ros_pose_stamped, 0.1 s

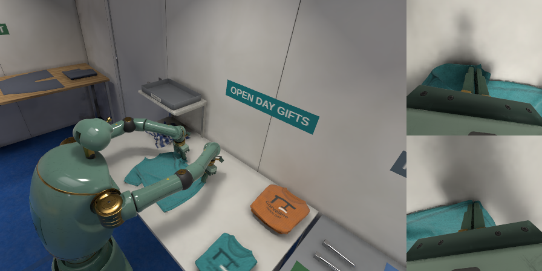R 669 -176 17, -22 0 -98, -2 -100 1, 2. L 695 57 25, 20 0 -98, 1 -100 0, 5. Base. Camera -7 -887 997, 56 61 -56, 76 -65 5
right_pose: {position: {x: 0.6694, y: -0.1763, z: 0.0168}, orientation: {x: 0.994, y: -0.008, z: -0.110, w: 0.002}}
right_gripper: {position: 0.0022}
left_pose: {position: {x: 0.6951, y: 0.0572, z: 0.0245}, orientation: {x: 0.995, y: 0.004, z: 0.101, w: 0.001}}
left_gripper: {position: 0.0051}
base: {forward: 0.0000, left: 0.0000, turn_left: 0.000}

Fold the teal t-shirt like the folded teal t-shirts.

right_pose: {position: {x: 0.6693, y: -0.1761, z: 0.0149}, orientation: {x: 0.994, y: -0.007, z: -0.111, w: 0.001}}
right_gripper: {position: 0.0004}
left_pose: {position: {x: 0.7008, y: 0.0673, z: 0.0350}, orientation: {x: 0.992, y: 0.022, z: 0.126, w: 0.002}}
left_gripper: {position: 0.0001}
base: {forward: 0.0000, left: 0.0001, turn_left: 0.000}
